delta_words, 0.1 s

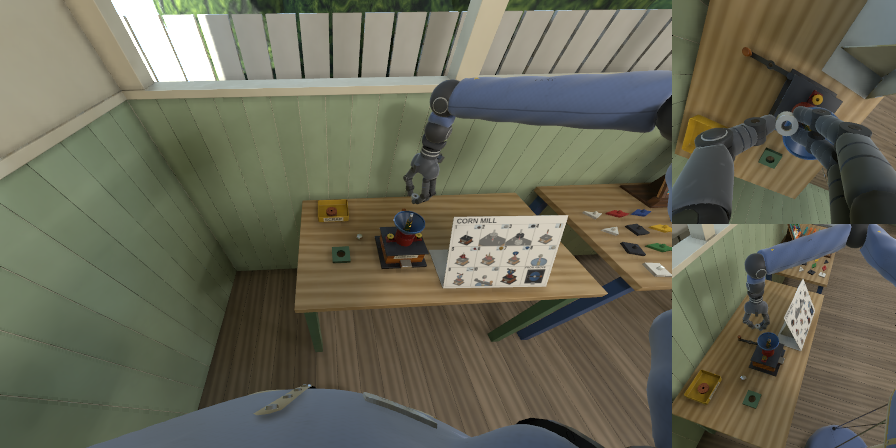R 308 580 681, -2 100 1, 46 1 -89, 19, tips 0 -21 176, 15 21 178, -15 20 177. Base. Camera 1614, 0 74 67, 100 0 0

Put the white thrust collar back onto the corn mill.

R left 25 up 16 near 47 tipnear 1 cw 16 close 15t500510497i500490497m500493497 B500500500
